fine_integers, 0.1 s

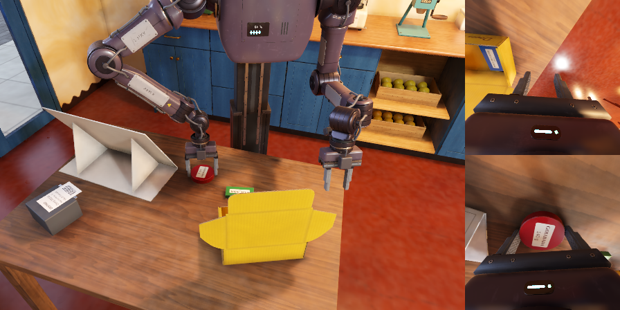R 158 -224 16, 21 0 -98, 2 100 0, 91. L 425 173 162, 26 0 -97, 3 100 0, 48. Base. Camera 1071 -226 844, -77 10 -63, 12 99 1
15768,-22445,1641,295,29293,-21,9079,42506,17284,16237,409,28764,10,4824,0,0,0

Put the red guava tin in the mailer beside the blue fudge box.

15758,-22487,1677,285,29294,-14,8403,42521,17282,16231,406,28764,-13,4824,5,1,6
